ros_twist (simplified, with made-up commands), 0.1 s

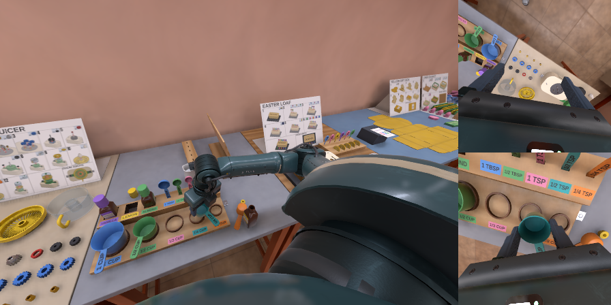R 397 -176 87, 20 9 -98, 14 -99 -6, 55. L 420 332 402, -1 0 -100, 0 100 0, 110. Base. Head -40 38. Camera 96 -55 568, 61 -50 -61, -64 -77 0

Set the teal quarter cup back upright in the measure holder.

right_twist: {linear: {x: 0.053, y: 0.043, z: -0.018}, angular: {x: -0.03, y: 0.51, z: -1.16}}
right_gripper: {position: 0.046}
left_twist: {linear: {x: 0.000, y: 0.000, z: 0.000}, angular: {x: 0.00, y: 0.00, z: 0.00}}
left_gripper: {position: 0.110}
cmd_vel: {linear: {x: 0.000, y: 0.000}, angular: {z: 0.00}}
head: {pan: 0.00, tilt: 0.00}
